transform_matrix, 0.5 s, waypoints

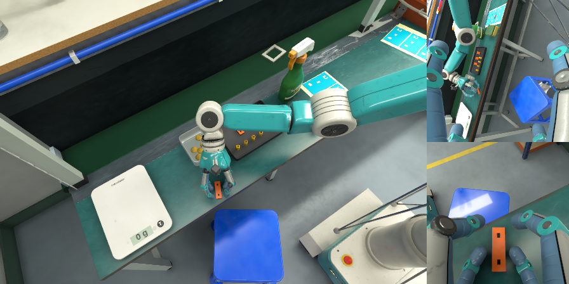R 545 -466 28, 29 59 -75, 39 -79 -47, 43, tips 0 -28 123, 28 0 123, 0 28 123, -29 0 123. L 402 61 295, -38 -80 -47, -82 53 -24, 126, tips 0 73 123, 73 0 123, 0 -73 123, -73 0 123. Camera 631 -283 683, -21 -43 -88, -85 53 -6
right matrix: 0.871 0.395 0.294 0.545 0.159 -0.790 0.592 -0.466 0.466 -0.469 -0.751 0.028; gripper: 0.043; thumb: 0.000 -0.028 0.123; index: 0.028 0.000 0.123; middle: 0.000 0.028 0.123; ring: -0.029 0.000 0.123
left matrix: -0.435 -0.816 -0.380 0.402 -0.294 0.528 -0.797 0.061 0.851 -0.235 -0.469 0.295; gripper: 0.126; thumb: 0.000 0.073 0.123; index: 0.073 0.000 0.123; middle: 0.000 -0.073 0.123; ring: -0.073 0.000 0.123

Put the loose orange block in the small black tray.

right matrix: 0.869 0.391 0.303 0.545 0.155 -0.797 0.584 -0.467 0.469 -0.461 -0.754 0.024; index: 0.029 0.000 0.123
left matrix: -0.436 -0.816 -0.380 0.402 -0.294 0.528 -0.797 0.061 0.851 -0.236 -0.470 0.294
